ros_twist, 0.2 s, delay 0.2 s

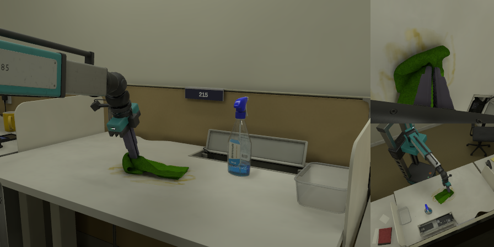R 728 -409 53, 36 -23 -91, 75 -51 42, 5. Camera -429 -334 372, 96 -21 -18, -21 -98 0

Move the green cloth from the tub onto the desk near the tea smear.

twist: {linear: {x: 0.054, y: 0.090, z: -0.044}, angular: {x: 0.04, y: -0.03, z: 0.01}}
gripper: {position: 0.000}
